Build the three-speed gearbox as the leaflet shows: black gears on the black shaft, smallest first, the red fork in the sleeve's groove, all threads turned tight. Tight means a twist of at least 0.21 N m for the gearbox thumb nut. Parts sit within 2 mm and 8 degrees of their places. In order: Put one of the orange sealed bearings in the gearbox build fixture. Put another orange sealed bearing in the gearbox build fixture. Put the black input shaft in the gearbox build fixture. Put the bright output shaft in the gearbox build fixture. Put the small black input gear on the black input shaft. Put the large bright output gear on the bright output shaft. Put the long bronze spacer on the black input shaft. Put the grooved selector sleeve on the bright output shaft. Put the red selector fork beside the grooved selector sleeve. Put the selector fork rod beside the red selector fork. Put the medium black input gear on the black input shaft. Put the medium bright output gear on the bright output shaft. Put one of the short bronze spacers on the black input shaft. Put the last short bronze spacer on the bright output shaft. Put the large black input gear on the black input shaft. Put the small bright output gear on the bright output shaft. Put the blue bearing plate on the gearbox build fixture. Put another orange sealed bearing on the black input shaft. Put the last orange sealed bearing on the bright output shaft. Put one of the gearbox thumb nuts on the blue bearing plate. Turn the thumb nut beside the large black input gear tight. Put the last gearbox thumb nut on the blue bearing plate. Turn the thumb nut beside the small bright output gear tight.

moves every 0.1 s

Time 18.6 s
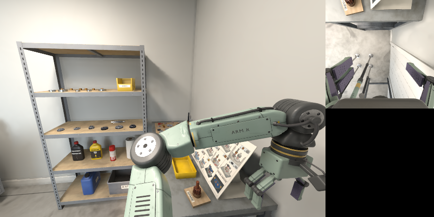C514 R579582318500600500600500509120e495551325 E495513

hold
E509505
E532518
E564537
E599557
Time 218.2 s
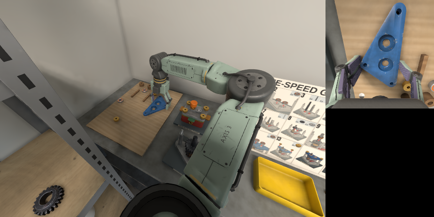C545 R499618382500600500412500548090e557549312 E503544

R500482499500503500500e504509501
R502465496500508500500e505507499
R504452491500514500500e504494494
R508450483500517500500e507481485
R512455474499519500500e512483480
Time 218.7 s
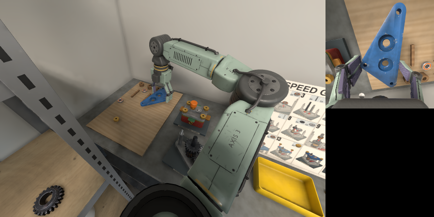C545 R501598376500600501424499565090e559548309 E503544

R515466466499519500500e519492477
R517474462499520500500e522491471
R518481460499520500500e522487466
R517485460499519500500e521489465
R517488461499519501500e522501469
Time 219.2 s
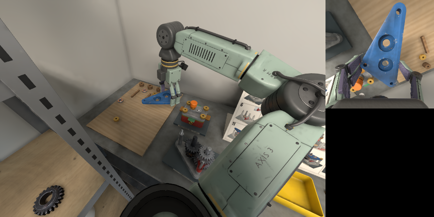C545 R510586357500600501452499587090e570542293 E503544

R518488461499520501500e522504469
R518489461499520500500
R517488461499520500500
R516488461499520500500e512491460
R517488461499520500500e511490456
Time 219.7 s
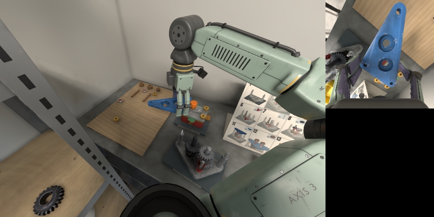C545 R519580337500600501486499599090e579540275 E503544

R517488461499520500500e511497459
R517488461499519501500e513508465
R518488461499519501500e512509463
R519488459499520501500e508503456
R519487457499520500500e504499450
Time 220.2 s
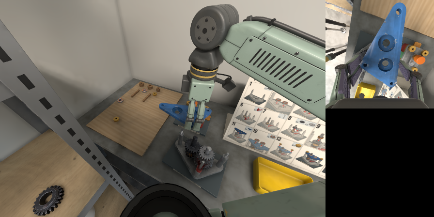C545 R528574316500600501521499598090e584542254 E503544

R519487456499520500500e501500448
R520491455500520500500e498503442
R520498456500518500500e494504439
R516513464499516500500e495509448
R510524477499513501500e497513465
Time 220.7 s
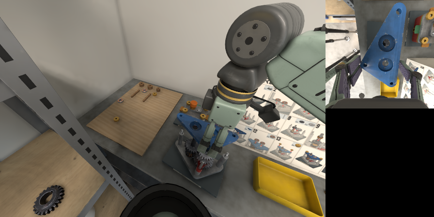C545 R537575296501600501551499586090e583543226 E503544

R505525490499509501500e500512480
R502517496500505500500e500507490
R500507499500502500500e500502497
hold
hold
